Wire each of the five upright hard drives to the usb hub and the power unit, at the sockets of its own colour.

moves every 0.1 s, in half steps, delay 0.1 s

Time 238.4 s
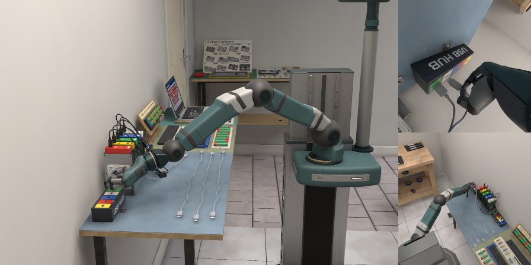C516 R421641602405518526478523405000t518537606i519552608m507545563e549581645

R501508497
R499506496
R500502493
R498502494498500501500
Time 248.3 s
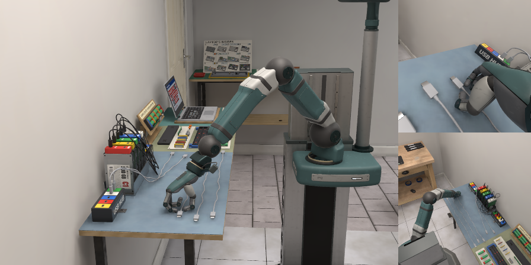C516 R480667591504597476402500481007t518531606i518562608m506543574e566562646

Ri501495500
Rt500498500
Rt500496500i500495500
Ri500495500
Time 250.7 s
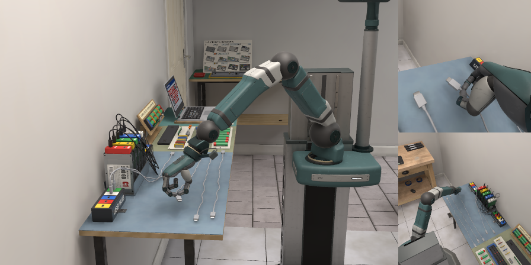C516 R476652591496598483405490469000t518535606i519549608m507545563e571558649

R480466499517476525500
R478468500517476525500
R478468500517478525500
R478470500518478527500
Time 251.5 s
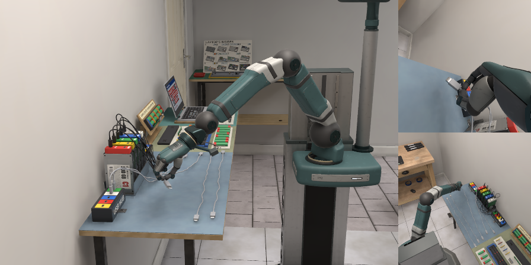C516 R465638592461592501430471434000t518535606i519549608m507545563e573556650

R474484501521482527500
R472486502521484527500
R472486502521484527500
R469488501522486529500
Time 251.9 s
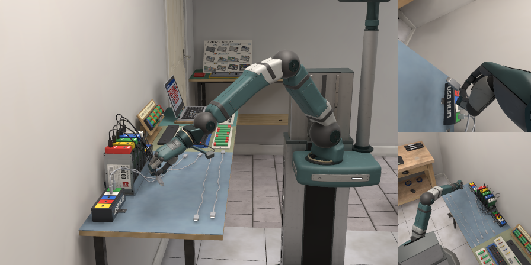C516 R459633592442581508446470421000t518535606i519549608m507545563e572557650

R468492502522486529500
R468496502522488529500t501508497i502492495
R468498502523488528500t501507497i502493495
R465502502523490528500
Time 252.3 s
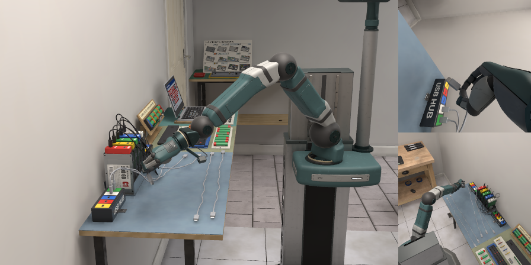C516 R451631593425565513461474412000t518535606i519549608m507545563e569559649

R463504503523490528500
R462506504525492529500
R462506504525492529500
R459508503525494529500t501508496i502492494
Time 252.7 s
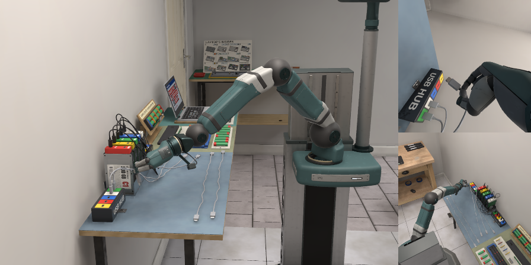C516 R443631594413545518472484405000t518535606i519549608m507545563e564564647

R456508503525494529500t501507497i502493495
R456508503523496528500
R456510503522498526500
R456512503518500519500
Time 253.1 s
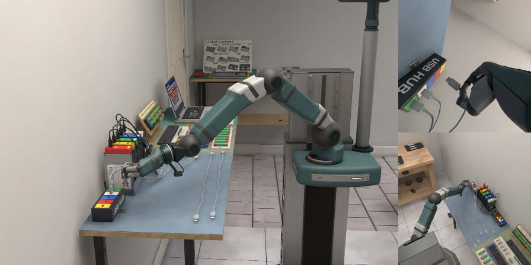C516 R433631595405522520478497402000t518535606i519549608m507545563e557571645

R453512505509502511500
R457510505
R468510502500502500500
R478508500
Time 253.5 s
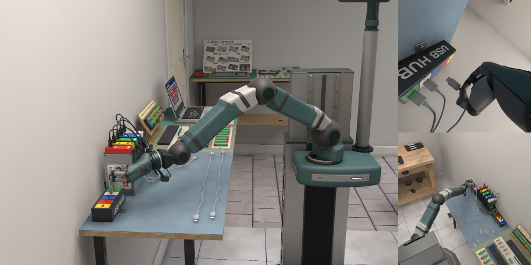C516 R423633596403511523478503403000t518535606i519549608m507545563e550580643

R486504500
R493502500500500500500
hold
hold
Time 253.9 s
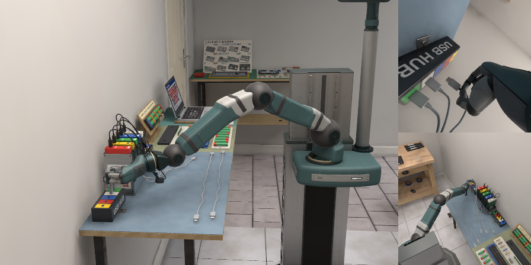C516 R420635596403511523477503403000t518535606i519549608m507545563e548583643

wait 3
R500502500502500499500
R499506498
R501510497502500496500
R501512497502500496500
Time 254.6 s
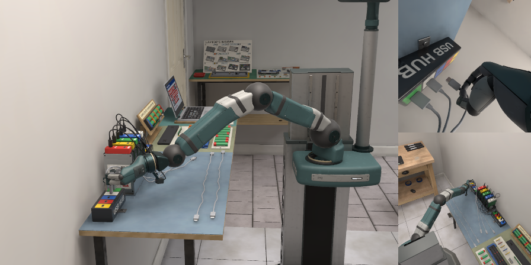C516 R420636596403512523477504403000t518535606i519549608m507545563e548583643

R501510497502500496500
R501510497502500496500
R501508497502500496500
R502508499503500498500
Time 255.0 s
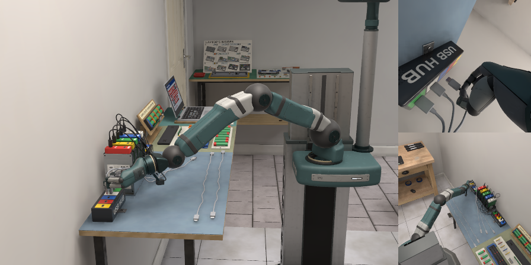C516 R420638595404515523477506403000t518535606i519549608m507545563e548584643

R502510499503500498500
R501512497
R501510497
R502510499
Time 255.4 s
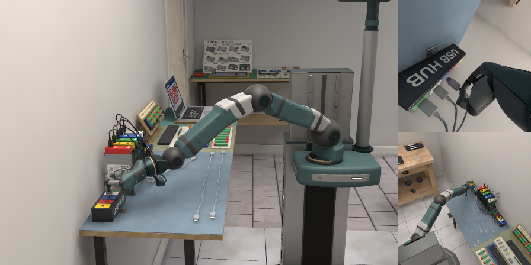C516 R420641595404516523478508403000t518535606i519549608m507545563e547585642

R500512500
R500512500
R500514500t501508496i502492494
R500516500t501510495i502491493
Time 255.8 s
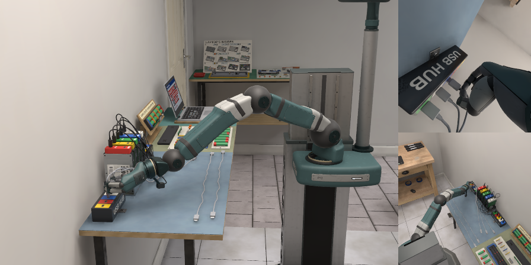C516 R420642595404515523478508403000t517535606i519549608m507545563e547586642

R500520500t501511495i502490493
R500524500501500497500t502512494i503488492
R500524500t503514493i503487491
R500526500t504515492i503486489
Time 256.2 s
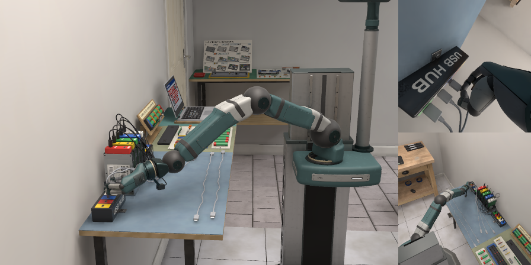C516 R420643594404515523478508403000t515535606i519550608m507545563e546587642

R500530500
R499532503
R499534503
R499534503
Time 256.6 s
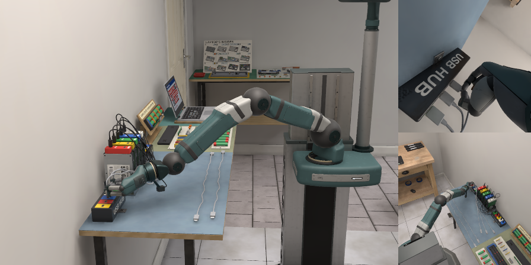C516 R420645594404515523478507403000t514535607i519550608m507545563e546588642

R499536503
R496504498500500500500
R497504499502500499500
R498506501502500499500
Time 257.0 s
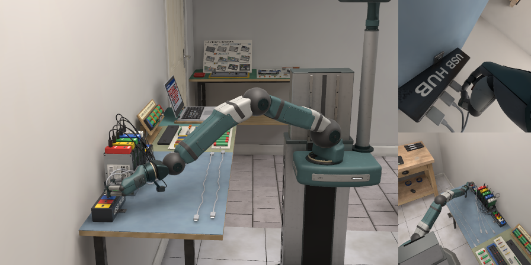C516 R420644594404515523478507403000t514535607i519549608m507545563e546588642

hold
hold
hold
R500500500500500500500
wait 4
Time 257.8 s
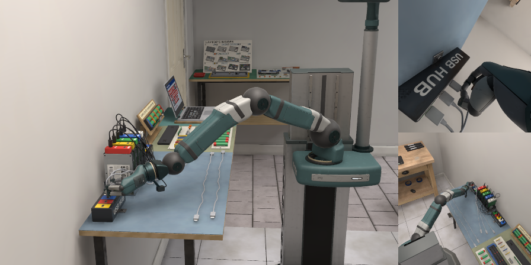C516 R420644594404515523478507403000t515535607i520549608m507545563e546587642

Rt504514492i503488490
Rt504507496i501498495m500499504
Rt503499499i499509499m500499509
Rt503496501i499513500m500500507
Rt503494502i498513502m500500504
Rt501495501i498507501m500500502
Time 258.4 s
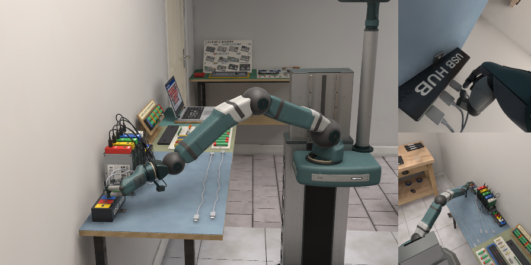C516 R420645594404515523478507403003t517533606i519559607m507544571e546587642

Rt500498499i499502500m499500504
Rt500500499
R504502499t500501500i500499500
R514502500502498499500
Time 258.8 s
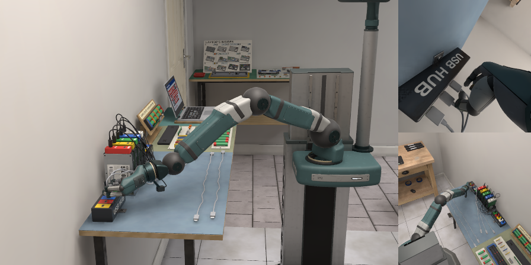C516 R420645594404515523478507403008t518530606i518563608m506544574e546587642

R525500498
R534494494t500501500
R539490490499496498500
R547484490499496498500
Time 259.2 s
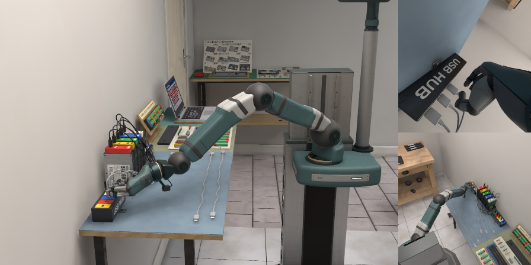C516 R426644593404516521480508402007t518531607i518563608m506544574e549583642

R547484495494498494500t500497500i500503500
R542492501488502486500
R539498508484504480500
R540500509479506476500
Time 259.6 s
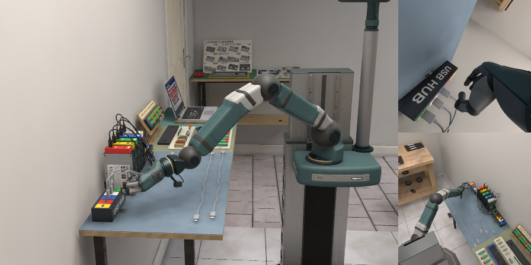C516 R436642592405524520481503402011t518529607i518565608m506544575e554575642

R541498511477508472500
R538498510478510471500
R536498510478510471500
R534500508477512472500
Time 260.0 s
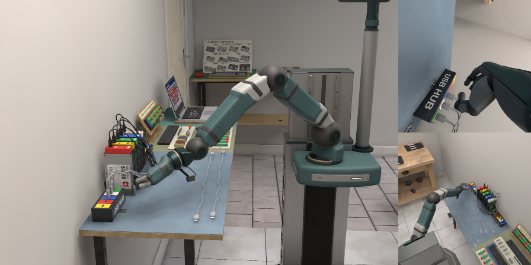C516 R445643595413546519474491404012t518528607i518566608m506544575e560568645

R534500508477512472500
R533498509479514473500
R533498509479514473500
R530498509479516473500
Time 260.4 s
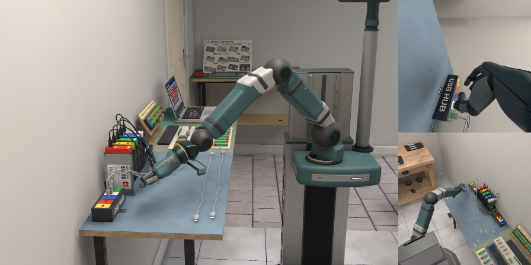C516 R453643596426565518462482409012t518528607i518566608m506544575e565562647

R530500509479516473500
R530500509479516473500
R530500509480518475500
R530502509482518473500
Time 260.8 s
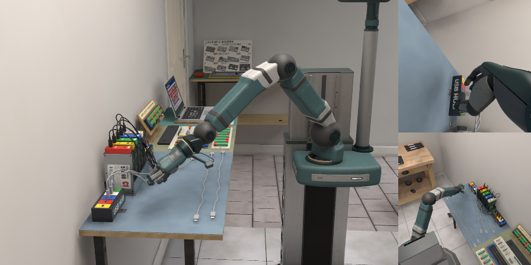C516 R460644598443581514447477418012t518528607i518566608m506544575e569559649

R530500509482518473500
R530502509480520475500
R530502509482520476500
R530504509483522475500
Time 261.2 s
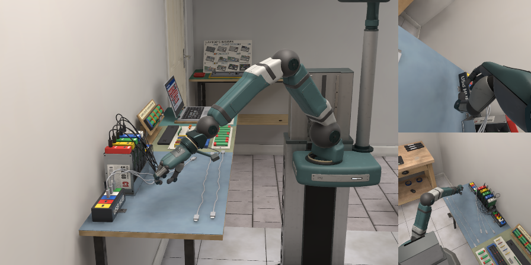C516 R467645600462592508432478430012t518528607i518566608m506544575e572556651

R530506509483522475500
R531506510484522477500
R533508509484524477500
R534510511484524477500
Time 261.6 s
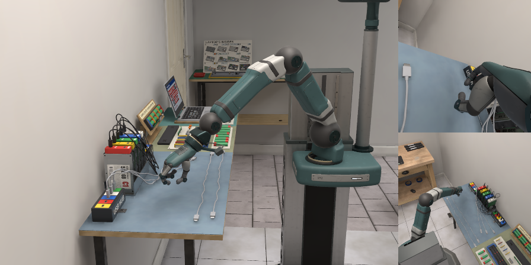C516 R475646602480598501418484446012t518528607i518566608m506544575e575554653

R536514510486524476500
R536516510486524476500
R533518509488524479500
R530518509491520482500
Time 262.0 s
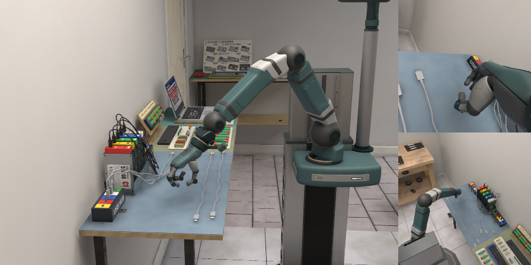C516 R483649603497600492407494463012t518528607i518566608m506544575e577552654

R522514507494514487500
hold
hold
hold
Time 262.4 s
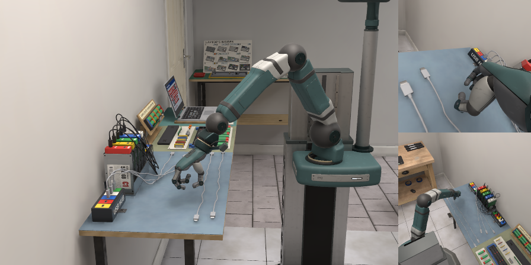C516 R487652605503599488404500471012t518528607i518566608m506544575e578552655

B504500500
B517500500
B532500500
B542500500
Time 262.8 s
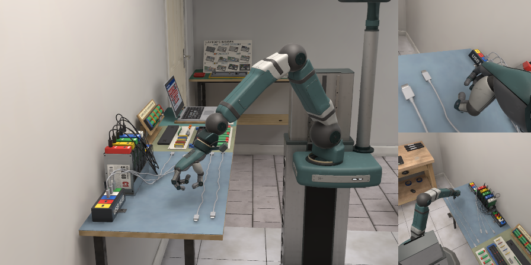C516 R487651600503599488404500471012t518528607i518566608m506544575e578552652

B541500500
B532500500
B515500500
hold
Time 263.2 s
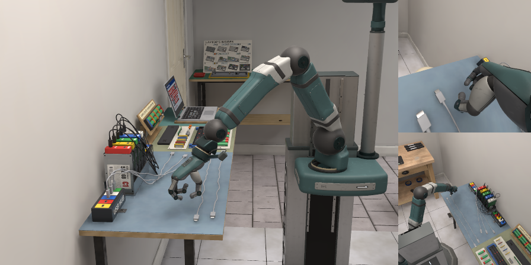C516 R485652584503599489404500471012t518528607i518566608m506544575e577552635

hold
hold
hold
hold
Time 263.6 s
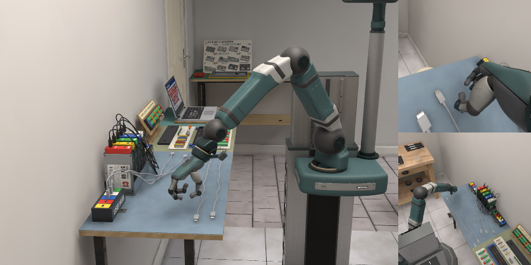C516 R485652584503599488404500471012t518528607i518566608m506544575e577552635

hold
hold
R504502499497502499500t500501500i500499500
R512502499494506499500
R522504500491512497500
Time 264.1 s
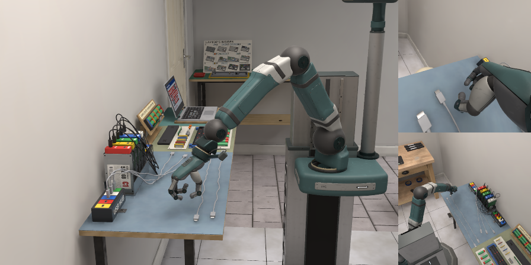C516 R486652584503599488404500472011t518528607i518566608m506544575e577552635

R527510501486516497500i500499500
R529522500486514497500
R528534498491510497500
R516540499493506497500
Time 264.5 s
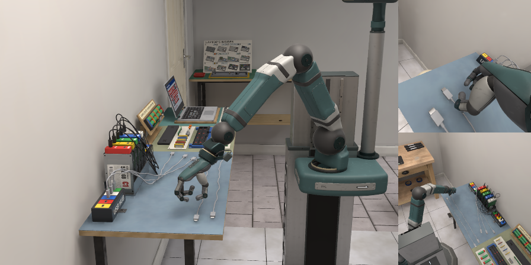C516 R491655584503598479402499481010t518529607i518565608m506544575e580550635

R504540499
R500534500500500500500
R500528500
R500524500
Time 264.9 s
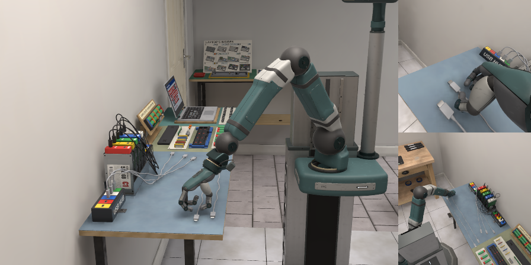C516 R493663584504597476401500484010t518530607i518565608m506544575e577552634

R500520500
R500512500
hold
Rt500504500i500495500
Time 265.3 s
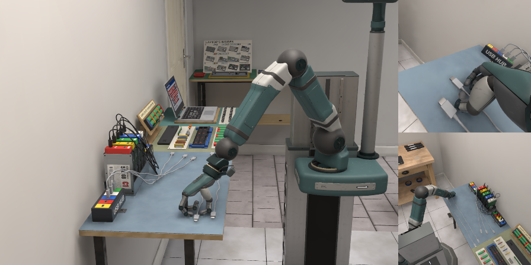C516 R493667584504597476401500484010t518530606i518565608m506544575e574554632

hold
hold
Rt500503500i501495500
Ri501495500
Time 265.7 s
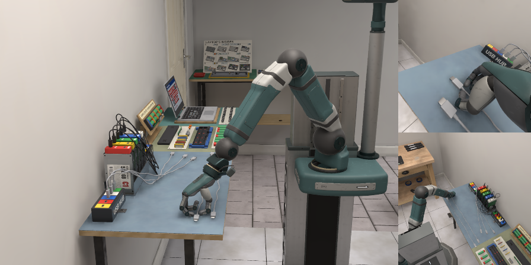C516 R493667584504597476401500484005t518532606i518561608m506544574e574554632

Rt500498500i501495500
Ri500495500
Ri500495500
Ri500495500
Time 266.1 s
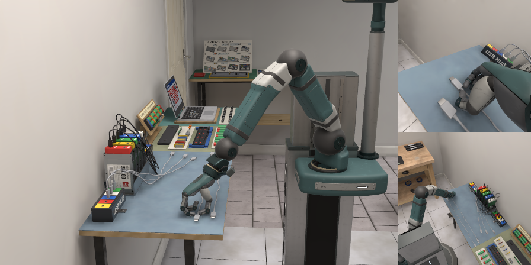C516 R493667584504597476401500484003t518532606i519557608m506544574e574554632

Rt499500500i500499500
Rt500504499i501498498m500500499
Rt500506498i501496497m500500497
hold
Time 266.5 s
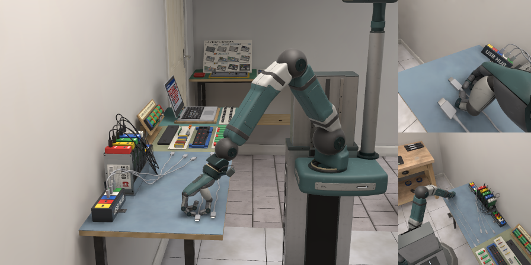C516 R493667584504597476401500484002t518532606i519554608m506544574e574554632

Rt500504499i500496499m500500497
Rm500500497
Rt500504499m500500497
Ri501496499m500500497
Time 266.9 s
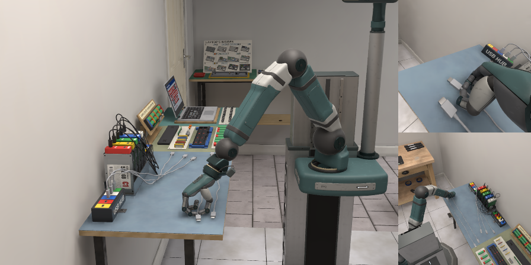C516 R493667584504597476401500484000t518535605i519552607m506544570e574554632

R500494500t500506497i501494497m500500497
R500478500t500507497m500500497
R496462501i501494496
R490450499502496503500t501507498i501494497m500501498
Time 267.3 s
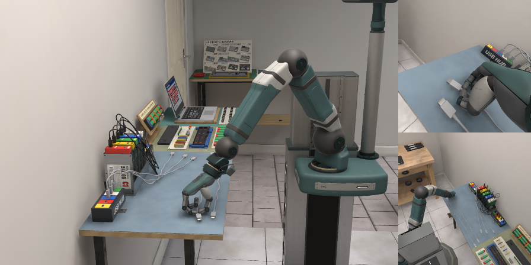C516 R493665584504597476401500484000t518536606i519551607m506544567e575553633

R483444500506490508500m500501498
R476446500511482517500t501507497m500501498
R470450498513476523500
R470454498516476523500
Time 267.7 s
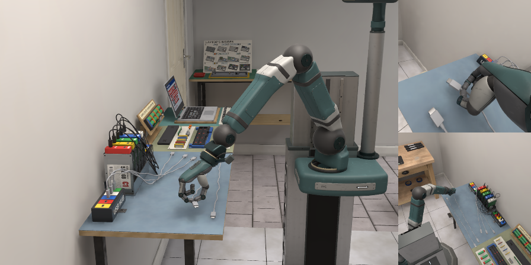C516 R490653584499598481403494477000t518536606i519551608m506545564e580550636

R470458498517476525500
R470462498517476525500
R471466500517476525500
R471466500517478525500
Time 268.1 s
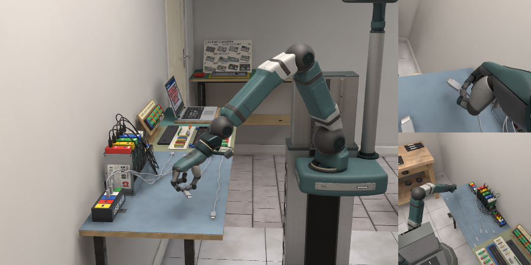C516 R482644584483598491411481458000t518536606i519551608m506545564e581549637

R468470500520478525500
R467474501520480525500
R467478501520482525500t501508496i502493495m500500499
R467480501520482525500t501507497i502493496
